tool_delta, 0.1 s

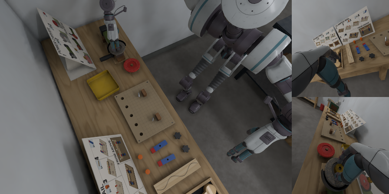R -187 892 756, 0 100 -2, 5 -2 -100, 33, tips 23 29 153, 33 83 154, 9 82 154. L 429 746 95, 0 100 0, 72 0 69, 119, tips 21 14 152, 30 -130 154, 6 -130 154. Base. Camera 1868, 1 92 39, 100 -1 0

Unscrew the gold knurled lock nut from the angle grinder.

R499499501499501443484t501534489i498481494m499483493 L501499500 B500500500
